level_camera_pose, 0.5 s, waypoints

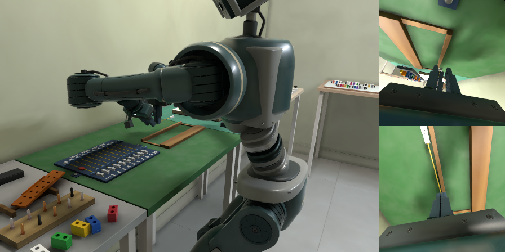R -119 383 1264, 0 100 0, 89 0 -46, 1. L -145 381 1220, 36 70 62, -87 0 50, 19. Base. Camera 446, 1 30 95, 100 -4 0
R470596566500600500589500454001 L464595555536570562413500550019 B500500500

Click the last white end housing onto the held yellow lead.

R466596561500600499597500525000 L457592537531578553413501550019
